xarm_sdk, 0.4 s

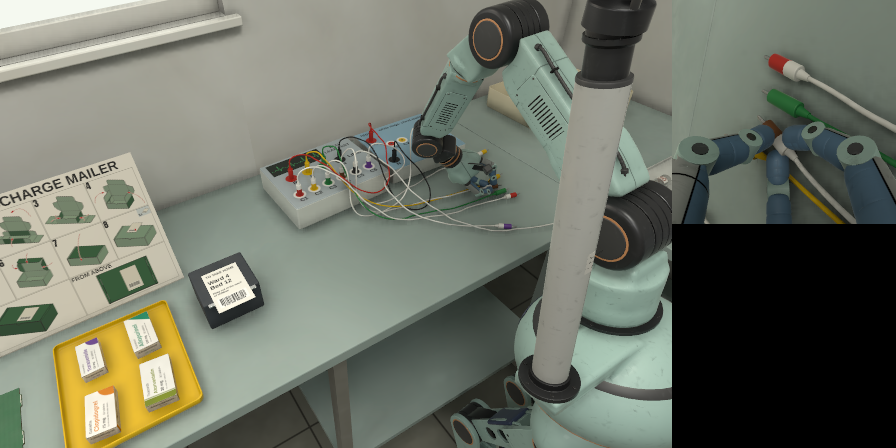R 401 -164 12, -24 -67 -70, 23 66 -71, 11, tips 0 -17 147, 11 1 144, -11 1 144. Base. Camera -297 667 785, 67 -35 -65, -51 -86 -6
arm.set_servo_cartesian([400.5, -163.8, 11.8, -134.8, -0.4, 160.2])
arm.set_gripper_position(63)
arm.move_thumb(0.0, -17.2, 146.9)
arm.move_index(11.3, 0.9, 144.5)
arm.move_middle(-11.3, 0.7, 144.3)
base.move(0.0, 0.0, 0.0)

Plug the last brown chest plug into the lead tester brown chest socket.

arm.set_servo_cartesian([400.5, -162.1, 22.0, -134.8, -0.5, 160.2])
arm.set_gripper_position(0)
arm.move_thumb(0.0, -17.7, 146.1)
arm.move_index(-3.7, 1.4, 138.2)
arm.move_middle(2.9, 2.1, 138.2)
base.move(0.0, 0.2, 0.0)
